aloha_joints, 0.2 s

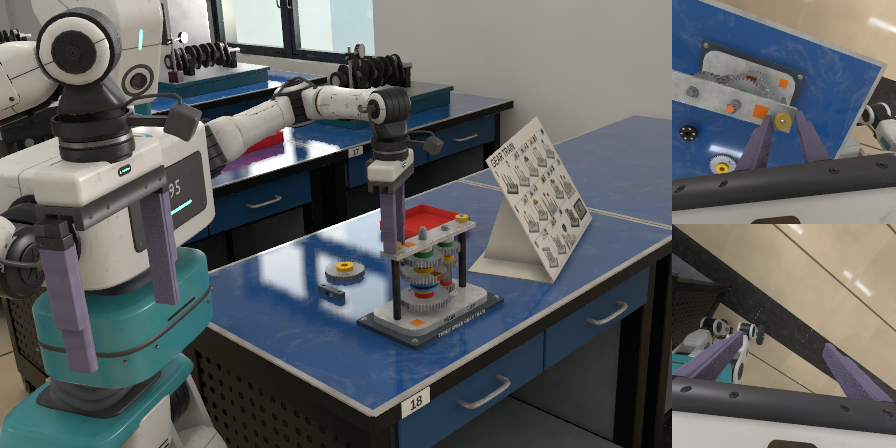R joints -4 121 34 101 -52 109 -152, 333 -384 397, 0 0 -100, 0 -100 0, 128. L joints 115 79 -106 117 -82 96 36, 371 375 186, 0 0 -100, -3 -100 0, 36. Torso joints 357. Base. Camera 769 -944 731, -34 88 -34, 94 34 -6
[2.011, 1.377, -1.843, 2.041, -1.424, 1.678, 0.630, 0.28, -0.061, 2.112, 0.587, 1.760, -0.906, 1.895, -2.656, 1.00, 0.357, 0.000, 0.000, 0.000]

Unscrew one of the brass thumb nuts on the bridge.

[2.043, 1.375, -1.879, 2.042, -1.421, 1.671, 0.114, 0.28, -0.062, 2.112, 0.587, 1.760, -0.906, 1.894, -2.656, 1.00, 0.357, 0.000, 0.000, 0.000]
